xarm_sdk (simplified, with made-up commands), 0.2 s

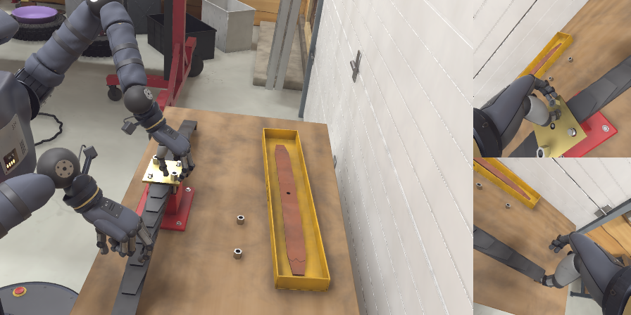R 492 -288 200, 0 0 -100, 100 0 0, 61, tips 15 9 125, 24 85 126, 6 85 126, -10 40 66, -22 39 60. L 517 77 147, -1 1 -100, -99 14 1, 27, tips 15 -26 124, 24 -68 125, 7 -67 125, -10 -40 66, -21 -39 59. Base. Camera 731 -982 892, -4 85 -53, 99 10 8
right.set_servo_cartesian([492.2, -288.0, 200.4, -180.0, 0.1, 90.0])
right.set_gripper_position(544)
right.move_thumb(15.1, 8.6, 124.5)
right.move_index(23.9, 85.0, 125.6)
right.move_middle(6.3, 84.9, 125.6)
right.move_ring(-10.1, 40.3, 65.7)
right.move_little(-21.7, 38.8, 59.7)
left.set_servo_cartesian([517.0, 77.1, 147.1, 179.6, 0.5, -98.1])
left.set_gripper_position(236)
left.move_thumb(15.1, -26.0, 124.3)
left.move_index(23.7, -67.9, 125.2)
left.move_middle(6.6, -67.3, 125.1)
left.move_ring(-10.0, -40.4, 66.0)
left.move_little(-21.1, -39.4, 59.2)
base.move(0.0, 0.0, 0.0)

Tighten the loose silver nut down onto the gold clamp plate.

right.set_servo_cartesian([492.7, -287.2, 200.1, -179.9, 0.1, 90.0])
right.move_thumb(15.2, 8.8, 124.5)
right.move_index(23.7, 84.5, 125.6)
right.move_middle(6.3, 84.7, 125.6)
right.move_little(-21.0, 38.9, 59.1)
left.set_servo_cartesian([518.6, 76.8, 147.0, 179.6, 0.5, -72.4])
left.set_gripper_position(235)
left.move_thumb(15.1, -26.1, 124.3)
left.move_index(23.8, -68.3, 125.7)
left.move_middle(6.6, -67.2, 125.1)
left.move_ring(-10.0, -40.2, 65.1)
left.move_little(-21.5, -39.5, 58.7)
